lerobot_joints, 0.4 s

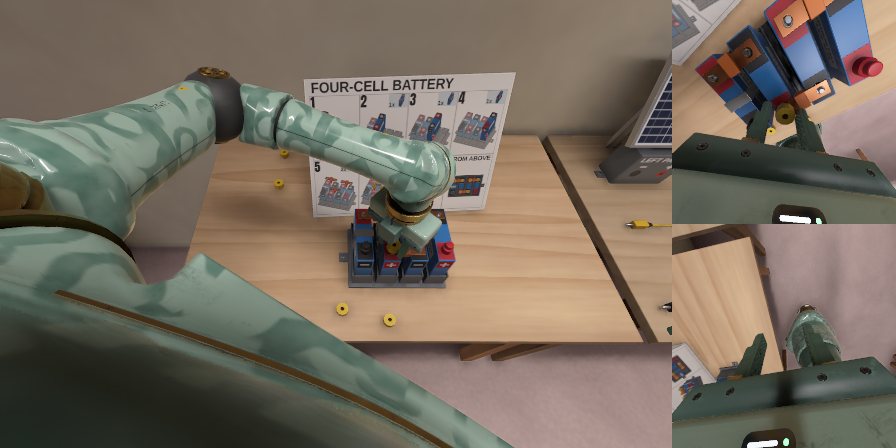R joints 98 70 -108 115 -122 91 -105, 393 -343 228, 1 0 -100, -83 -56 -1, 52. L joints 70 27 -91 107 98 -102 99, 382 77 144, 1 0 -100, -24 -97 0, 34. Torso joints 424. Base. Camera 98 35 647, 45 27 -85, 52 -86 0
{"right_j1.pos": 97.6, "right_j2.pos": 69.6, "right_j3.pos": -108.0, "right_j4.pos": 115.4, "right_j5.pos": -122.1, "right_j6.pos": 91.0, "right_j7.pos": -104.6, "right_grip.pos": 47, "left_j1.pos": 70.4, "left_j2.pos": 26.7, "left_j3.pos": -91.2, "left_j4.pos": 106.6, "left_j5.pos": 98.3, "left_j6.pos": -102.3, "left_j7.pos": 99.4, "left_grip.pos": 31, "t1.pos": 424.3, "forward.pos": 0.0, "left.pos": 0.0, "turn_left.pos": 0.0}

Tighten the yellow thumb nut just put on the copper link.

{"right_j1.pos": 97.7, "right_j2.pos": 69.6, "right_j3.pos": -107.9, "right_j4.pos": 115.5, "right_j5.pos": -122.1, "right_j6.pos": 91.2, "right_j7.pos": -104.7, "right_grip.pos": 47, "left_j1.pos": 70.9, "left_j2.pos": 26.8, "left_j3.pos": -91.7, "left_j4.pos": 106.7, "left_j5.pos": 98.4, "left_j6.pos": -101.5, "left_j7.pos": 124.4, "left_grip.pos": 0, "t1.pos": 423.7, "forward.pos": 0.1, "left.pos": -0.1, "turn_left.pos": 0.0}
